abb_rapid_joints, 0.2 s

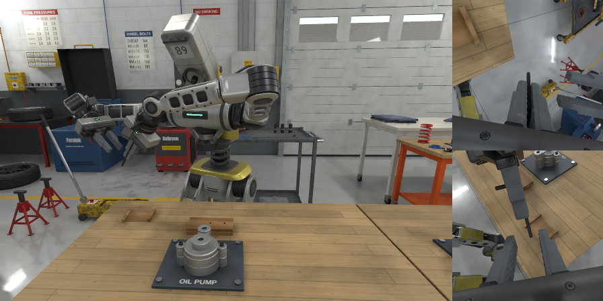R joints 85 66 -73 115 -53 64 -46, 390 -131 212, 1 77 -64, 100 -1 0, 30. L joints 114 27 -106 109 -59 41 71, 386 -66 193, 1 -64 -77, 1 -77 64, 5. Torso joints 340. Base. Camera 911 562 404, -85 -45 -26, -47 88 -1
T_ROB_R: MoveAbsJ [84.6,66.3,-73.0,114.7,-52.9,64.5,-45.7], vmax, fine, tool0;
T_ROB_R: g_MoveTo 29.5;
T_ROB_L: MoveAbsJ [114.5,26.7,-106.1,108.7,-58.8,40.9,71.3], vmax, fine, tool0;
T_ROB_L: g_MoveTo 4.6;
Set_torso [339.8];
Set_base [0.0,0.0,0.0];

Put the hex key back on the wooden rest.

T_ROB_L: MoveAbsJ [113.7,26.9,-105.7,108.6,-58.7,40.5,70.5], vmax, fine, tool0;
T_ROB_L: g_MoveTo 0.0;
